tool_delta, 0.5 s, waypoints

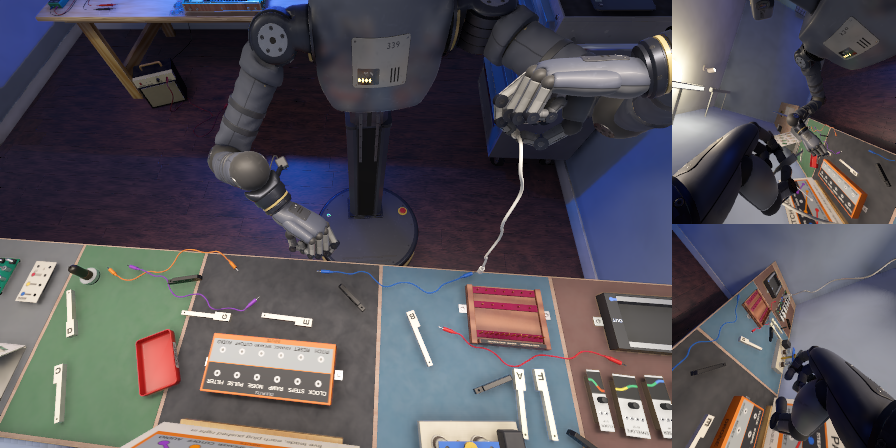R -90 655 268, -3 88 -48, 97 -9 -22, 15, tips 17 26 107, 17 68 108, 6 44 74, -10 40 66, -21 39 60. L 207 347 298, -46 83 -31, 82 26 -51, 0, tips 20 -35 107, 19 -55 107, 7 -45 62, -10 -43 56, -22 -42 51. Base. Camera 944, -5 88 46, 100 6 0

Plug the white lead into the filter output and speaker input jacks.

R500500500500500500501t500500500i500499500m500500499r500500500l501500500 L476435527497518513500t500487494i503513492r500501501l500500500 B500500500
